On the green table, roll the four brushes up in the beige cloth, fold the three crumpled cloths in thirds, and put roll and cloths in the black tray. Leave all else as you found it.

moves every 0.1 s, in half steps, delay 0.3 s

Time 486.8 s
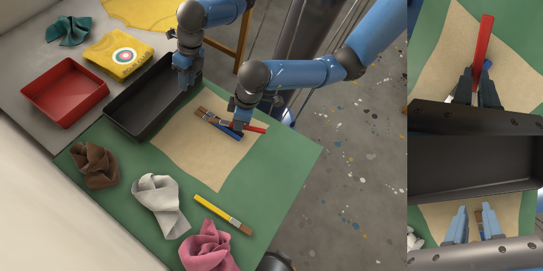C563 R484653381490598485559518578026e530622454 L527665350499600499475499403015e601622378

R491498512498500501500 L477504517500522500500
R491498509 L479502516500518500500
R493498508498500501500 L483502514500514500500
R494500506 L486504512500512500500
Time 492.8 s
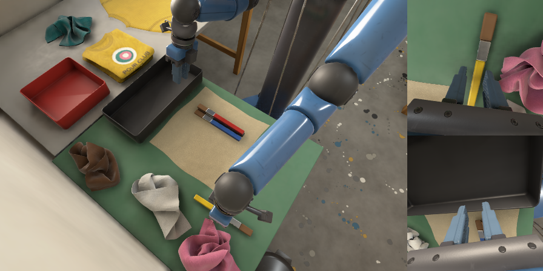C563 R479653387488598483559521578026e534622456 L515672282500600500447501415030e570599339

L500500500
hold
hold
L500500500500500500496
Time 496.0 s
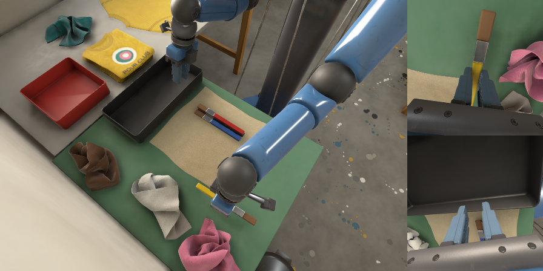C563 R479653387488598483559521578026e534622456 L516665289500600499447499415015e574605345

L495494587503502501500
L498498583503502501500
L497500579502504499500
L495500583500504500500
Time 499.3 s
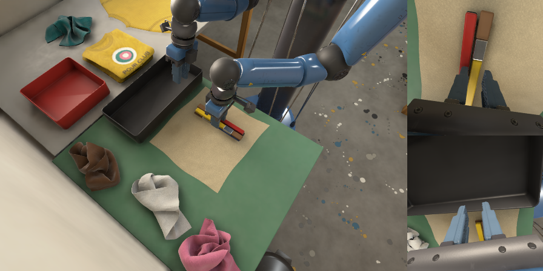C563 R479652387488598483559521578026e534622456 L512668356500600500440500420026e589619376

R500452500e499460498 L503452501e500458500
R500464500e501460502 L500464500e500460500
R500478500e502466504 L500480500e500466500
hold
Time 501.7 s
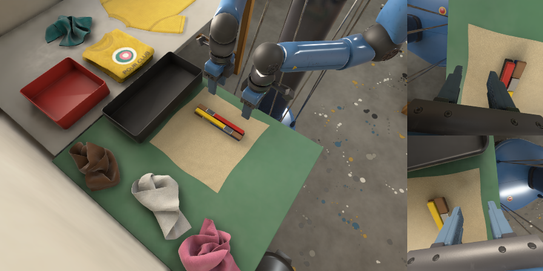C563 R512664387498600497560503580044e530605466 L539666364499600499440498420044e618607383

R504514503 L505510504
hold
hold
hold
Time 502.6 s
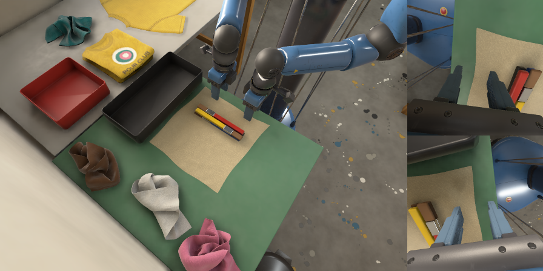C563 R514671387498600498560502580044e529605467 L541671366499600499440498420044e620607383

L500502500
hold
hold
R500502500 L500500500
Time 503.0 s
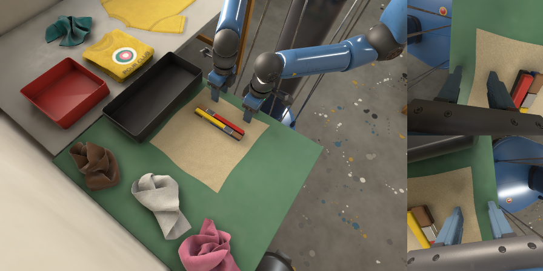C563 R514674387498600498560502580044e529605466 L541674366499600499440498420044e619607383

R500504500 L500504500
R500506500 L500506500
R500506500 L500504500
R500504500 L500504500
R500504500 L500504500
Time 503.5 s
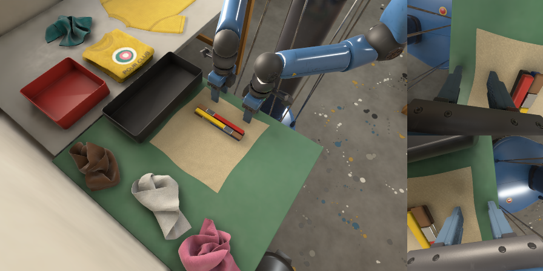C563 R514674387498600498560502580044e529605466 L541675366499600499440498420044e619607383

R500506500 L500504500
R500508500 L500506500
R499508498500500500495 L500508500500500500495
L499506498
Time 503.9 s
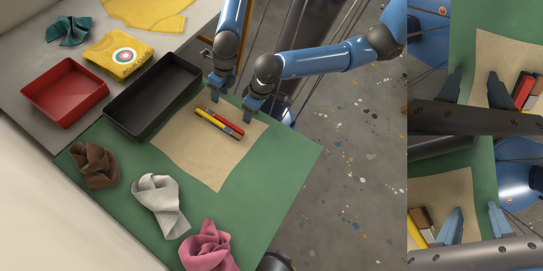C563 R514675387498600498560502580044e529605466 L541675366499600498440498420044e619607383

R498508496500500500500 L498506496
R495506496500500500495 L497506495
R495506496 L496506493500500500495
R495506496500500500495 L496504493
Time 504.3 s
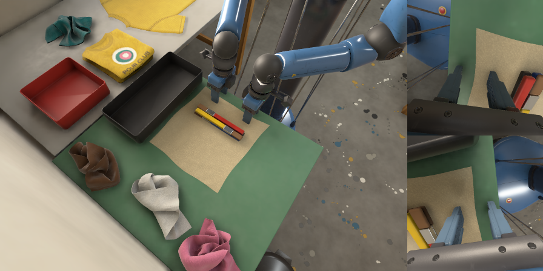C563 R514675387499600498560502580040e529605465 L541675366499600499440498420044e619607383

L497504495500500500495
R496506497502500499495 L495504496
R495506496 L495504496502500499495
R498506496500500500495 L497504495
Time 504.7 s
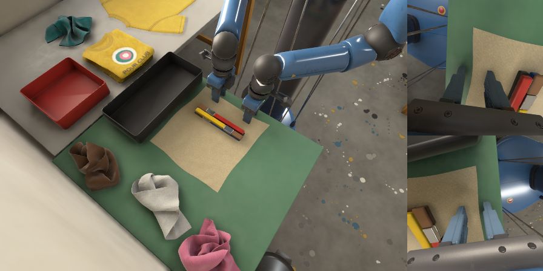C563 R513675386499600498561502580029e529605465 L541675365499600498440498420030e618607383

R498504496 L497504495499502498495
R496506497502500499495
R495506496 L498506496500500500495
R496506497502498499496 L497506495
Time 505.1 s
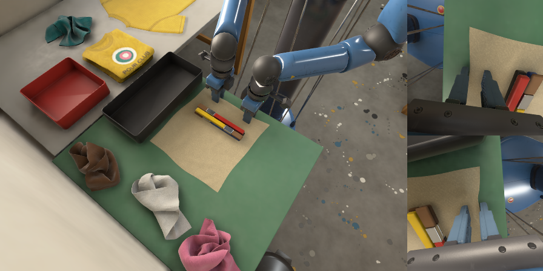C563 R512675385498600498561503579019e529606464 L540675364499600499440498420025e618607383

R498506496 L497504495502500499496
R496506497500500500497 L497506495
R496506497 L498506496500500500497
R498506501502500499497
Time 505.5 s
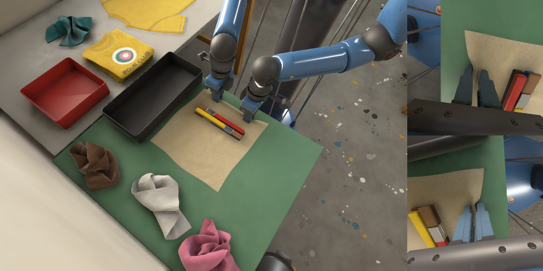C563 R512675384499600498560502580010e529606463 L539675363499600498439498421015e617607383

L502506499501500497497
hold
hold
L503506501500500500500
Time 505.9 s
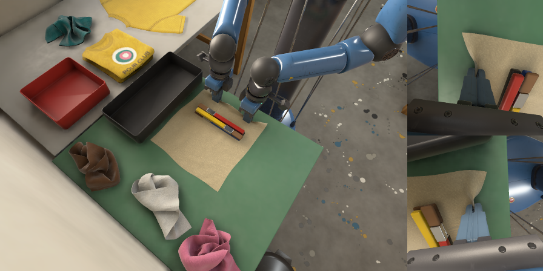C563 R511675384499600498560502580002e529606462 L539675363499600498439498421002e616607383

R501506502500500500505
L502506499500500500505
hold
hold
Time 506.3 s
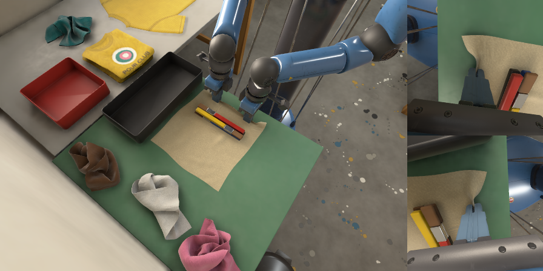C563 R511675384499600498560502580002e529606462 L539675363499600498439498420002e616607383

hold
hold
hold
R496488497504500498500 L501488497503500496500
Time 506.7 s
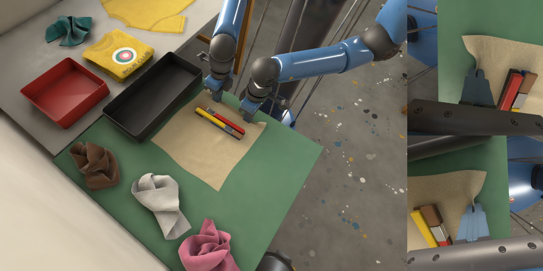C563 R511675384499600498560502580002e529606462 L539675363498600498439498420002e616607383

R493470492505500497500 L496468493504500495500
R490458485507500496500 L491458487507500496500
R488460482508500493500 L489460483508500493500
R484466479510500493500 L484464479510500493500
R479470475511500492500 L479470475511500492500
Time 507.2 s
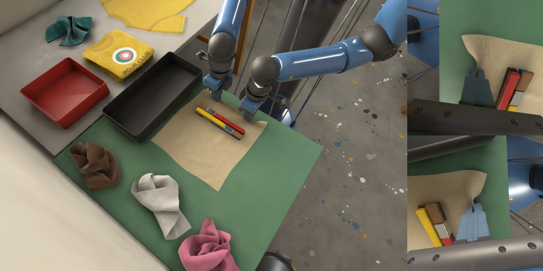C563 R510672383500600500560500580002e529606461 L538672362500600500440500420002e615608383

R478476471513500491500 L477478469513500491500
R477482467513500491500 L477482467512500489500
R478490469513500491500 L478490469512500489500
R478498473515500490500 L480498472513500491500
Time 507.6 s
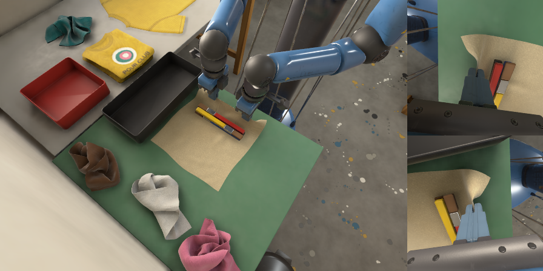C563 R506663378506599508560490579002e526608447 L534663357506599509440510421002e604607379

R482504476515500490500 L482504476515500490500
R483508477515500490500 L483508477515500490500
R486510483515500490500 L486510483515500490500
R490510485517500489500 L490510485517500489500
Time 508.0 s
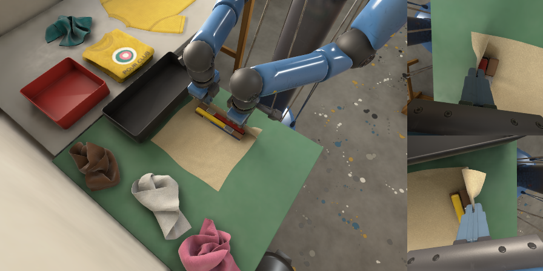C563 R502662372513598517559478578002e522607437 L530662351513598517441522422002e595606374

R492510489517500489500 L492510489516500487500
R493510490517500489500 L493508490516500487500
R495512491517500489500 L493508492517500486500
R496508493511500492500 L496508493520500487500
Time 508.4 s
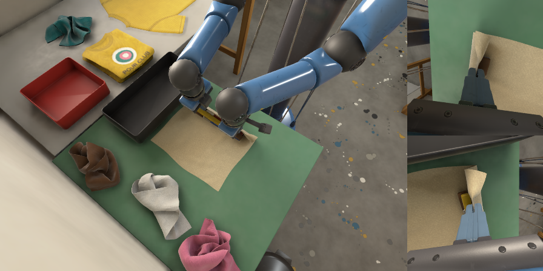C563 R499664368521593529556464574002e517605424 L527664346521593529443536426002e585602367

R497506495510500493500 L496508493518500488500
R498508496511500492500 L495508496515500490500
R498506496511500492500 L496506497511500492500
R499502498508500493500 L499504498508500493500
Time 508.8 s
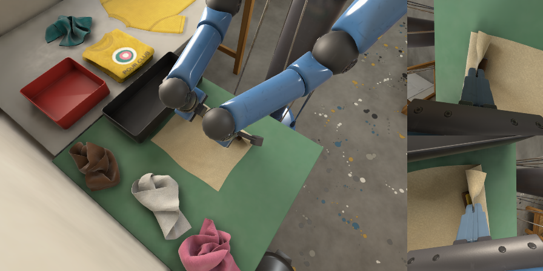C563 R498666366529587540553451569002e512601415 L526666345531585542448552432002e574596359

R500500500504500495500
R500500500502500499500
hold
hold
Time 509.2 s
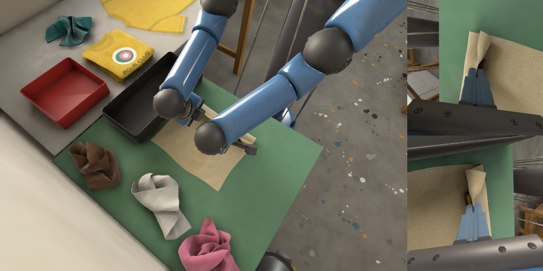C563 R497668365534582546550443565002e509598408 L525668344537579550452562438002e566589353

hold
hold
R495500496498500501500 L497500495498500501500
R493500490496500502500 L494500489496500505500
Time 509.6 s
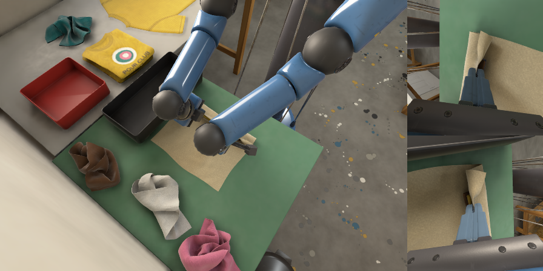C563 R497668365534582547549442565002e508597407 L525667344537579550452562438002e566589353

R492500489495500503500 L492500489494500506500
R493500490 L493502490495500503500
R497500495499500503500 L497500495496500502500
L499500498
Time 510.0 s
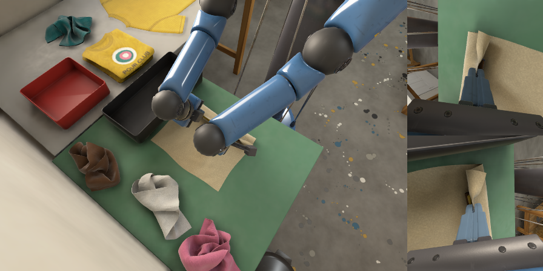C563 R496668364534582546550443566002e508597407 L524668343536580548451560437002e566589353

hold
R500498500
hold
hold
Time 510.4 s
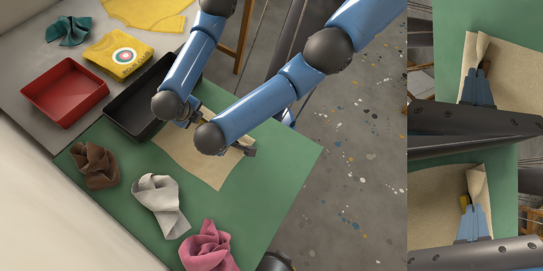C563 R495668362532584545551445566002e508597407 L523668341534582546450557435002e566590353

R500500500
R500500500500500500520 L500498500500500500520
hold
hold
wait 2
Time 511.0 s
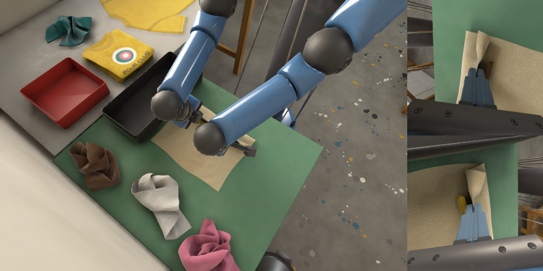C563 R495668362532584545551445566002e508597406 L523668341534582546450557435002e566590353

hold
hold
hold
R499494498491500505500 L499494498494500506503
R497486495483500511506 L498488496485500510506
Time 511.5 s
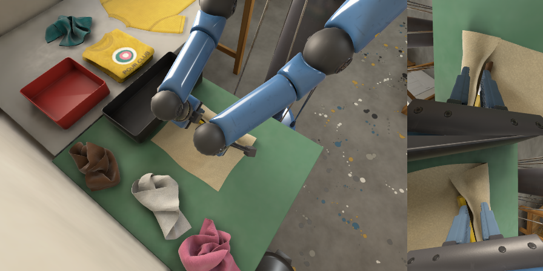C563 R495668362532584545551445566022e508597406 L523668341534582546450557435022e566590353

R498484496479500516500 L498484496478500514500
R499484498476500518516 L499482498476500518516
R501486502476500518500 L501486502476500518500
R502490504477500517537 L503492505477502517521
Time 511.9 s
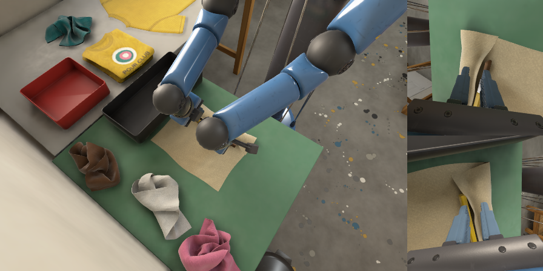C563 R495666361527589537554454571022e510599410 L523666340530587540447550431026e570593356

R507496508477500517500 L503496510476500518500
R510496510477500517535 L505496513474500519529
R514496513477500517500 L509496516476500518500
R515496515479500516521 L510496518477500517521
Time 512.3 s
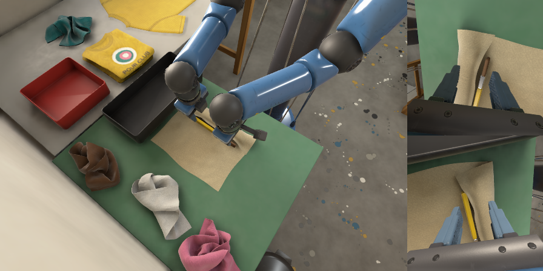C563 R495663362514597520559475577054e516604422 L523663341517596523442528424059e581600365

R514498513483500511500 L509498516483500514500
R509498509489500508500 L507498512487500509500
L503500505
R500500500498500501500 L500500500498500501500
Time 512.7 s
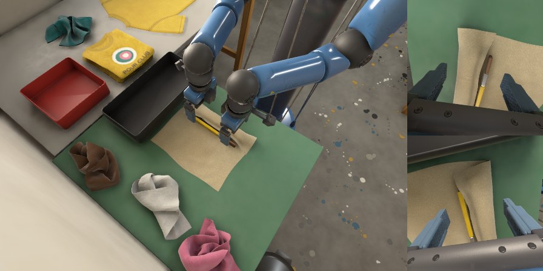C563 R498662365502600503560497580094e523607439 L525662345503600503439504421094e596606375

hold
hold
R500514500 L500514500
R500528500 L499528498
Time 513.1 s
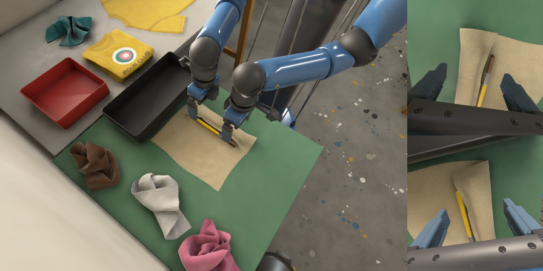C563 R499662365499600500560500580094e524607441 L525662346501600500439500421094e599606376

R500538500 L499536498
R499540498 L496540497
R498536496 L496536497
R499528498 L499528498
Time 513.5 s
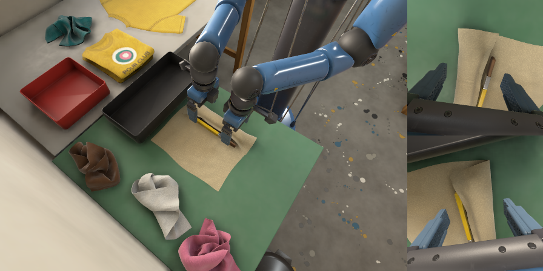C563 R499666365499600500560500580094e524607441 L525667345501600500439501421094e598606376

R500514500 L500514500
hold
hold
L500500500
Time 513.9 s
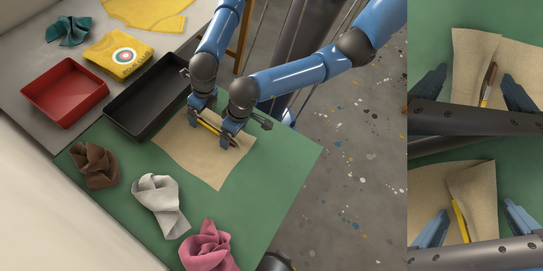C563 R498674365500600500560500580094e524607441 L525674345501600500439501421094e597606376

R500500500500498500497 L500500500500500500497
R501500502 L501500502
R502500504500500500500
L504500503500500500496
R504498503500500500497 L505498504
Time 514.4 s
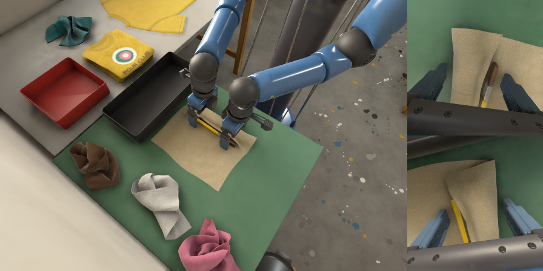C563 R499674365499600500560500580094e524607441 L525674345501600500439501421094e597606376

R505498504 L505498504500500500497
R503500505500500500497 L502500504
R502500504 L502500504500500500497
R502500504500500500497 L502500504
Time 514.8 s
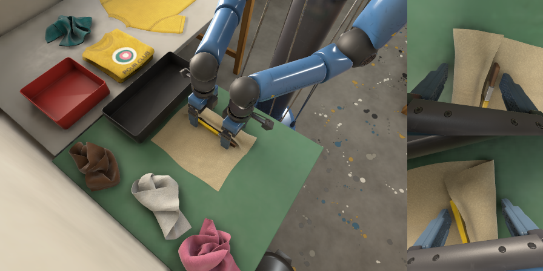C563 R499674366499600500560500580088e524607442 L525674346501600500439501421087e598606376

L501500502500500500497
R501500502500500500497
L500500500500500500497
R500500500500500500497
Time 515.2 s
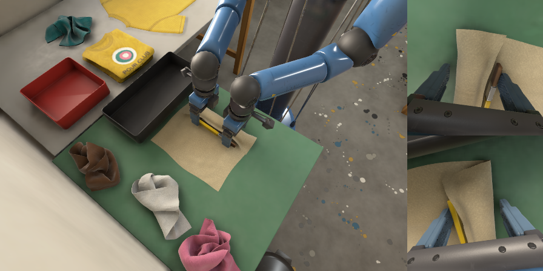C563 R500674366499600500560500580082e524607442 L526674346501600500439501421084e599606376

L500498500500500500497
R500500500500500500497
L501500502500500500497
R500498500500500500497
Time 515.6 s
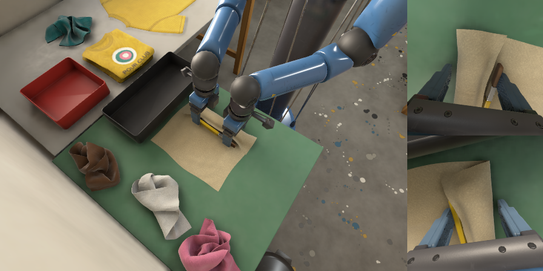C563 R500674366499600500560500580076e524607442 L526674346501600500439501420075e599606376

L500500500500500500497
R500500500
R501500502500500500497 L500498500500500500497
L501500502
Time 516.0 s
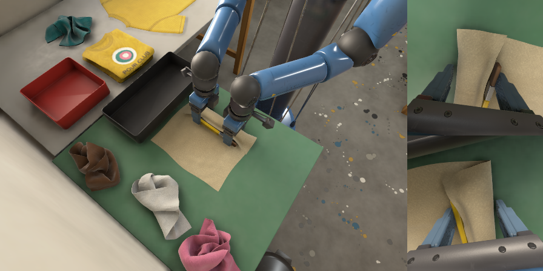C563 R500674366499600500560500580070e524607442 L526674346501600500439501420072e599606376

R502500504500500500497 L504500503500500500497
R502500504 L505500504
R504500503500500500497 L502498504500500500497
R504500503 L502498504
